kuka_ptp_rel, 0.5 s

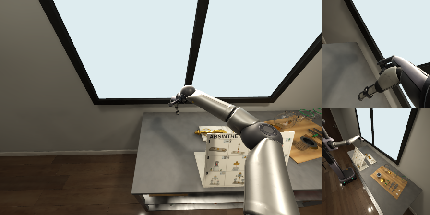R joints 99 34 82 75 82 55 -153, 647 -85 237, 0 0 -100, 95 31 0, 60, tips 13 -11 103, 13 89 104, 5 36 63, -8 34 56. Torso joints 827. Base. Head 0 41. Camera 136 -1 688, 76 0 -66, 0 -100 0

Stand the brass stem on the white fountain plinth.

PTP_REL {A1 0.34, A2 -6.37, A3 -3.85, A4 -6.73, A5 -0.65, A6 7.45, A7 -1.20}
GRIP(56.8)
SET_thumb({thumb_x -0.1, thumb_y 3.6, thumb_z 1.0})
SET_index({index_x 0.1, index_y -3.0, index_z 1.3})
